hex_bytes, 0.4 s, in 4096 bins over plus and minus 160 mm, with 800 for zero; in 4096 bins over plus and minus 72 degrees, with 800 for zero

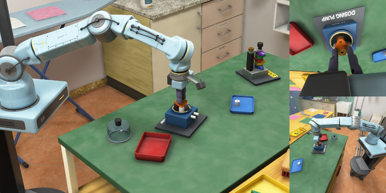R 90 810 1443, 0 100 0, 48 0 88, 21. Base. Camera 920, -2 48 88, 100 5 0

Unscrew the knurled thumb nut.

7DB7FB8007FE800671FFF800800800
